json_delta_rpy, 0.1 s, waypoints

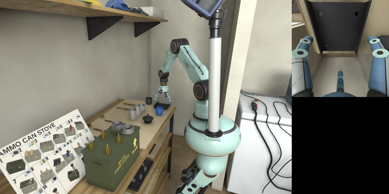R 367 -409 71, 0 -11 -99, 87 -50 6, 142, tips 0 -82 146, 71 41 147, -71 41 147. Base. Camera -66 1107 659, 35 -87 -34, -93 -37 0

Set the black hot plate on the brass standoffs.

{"arm": {"position": {"x": -3.6, "y": 6.3, "z": -16.2}, "rotation": {"roll": 0.0, "pitch": 0.0, "yaw": -0.1}, "thumb": {"thumb_x": 0.0, "thumb_y": -1.1, "thumb_z": -0.2}, "index": {"index_x": 0.0, "index_y": -0.1, "index_z": 0.1}, "middle": {"middle_x": -0.3, "middle_y": -0.4, "middle_z": 0.1}}, "base": {"forward": -0.2, "left": 0.2, "turn_left": 0.0}}
